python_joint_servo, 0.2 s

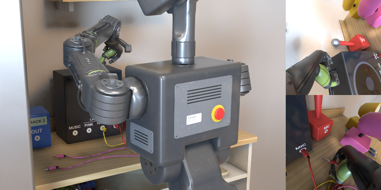R joints 75 36 -92 103 46 -98 147, 516 -181 26, 22 21 -95, 30 -94 -13, 2, tips 18 35 106, 18 57 108, 7 46 62, -10 43 56, -22 42 50. L joints 104 -8 -86 46 75 -58 -21, 658 -123 303, 54 26 -80, -38 92 4, 16, tips 17 -25 107, 17 -69 108, 6 -44 74, -10 -40 66, -21 -39 59. Torso joints 459. Base. Camera -871 747 627, 80 -55 -25, -57 -82 0
right.servo_j([1.307, 0.623, -1.604, 1.801, 0.805, -1.703, 2.567])
right.gripper.move(0.002)
right.move_thumb(0.018, 0.035, 0.106)
right.move_index(0.018, 0.057, 0.108)
right.move_middle(0.007, 0.046, 0.062)
right.move_ring(-0.010, 0.043, 0.056)
right.move_little(-0.022, 0.042, 0.050)
left.servo_j([1.823, -0.142, -1.507, 0.802, 1.313, -1.016, -0.365])
left.gripper.move(0.016)
left.move_thumb(0.017, -0.025, 0.107)
left.move_index(0.017, -0.069, 0.108)
left.move_middle(0.006, -0.044, 0.074)
left.move_ring(-0.010, -0.040, 0.066)
left.move_little(-0.021, -0.039, 0.059)
torso.move(0.459)
base.move(0.000, 0.000, 0.000)

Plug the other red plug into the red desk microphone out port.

right.servo_j([1.284, 0.545, -1.640, 1.751, 0.752, -1.800, 2.734])
right.gripper.move(0.000)
right.move_thumb(0.019, 0.048, 0.099)
right.move_index(0.022, 0.043, 0.100)
right.move_middle(0.007, 0.045, 0.062)
right.move_ring(-0.011, 0.043, 0.055)
right.move_little(-0.022, 0.042, 0.051)
left.servo_j([1.820, -0.141, -1.509, 0.805, 1.311, -1.015, -0.363])
left.move_middle(0.006, -0.044, 0.075)
torso.move(0.460)
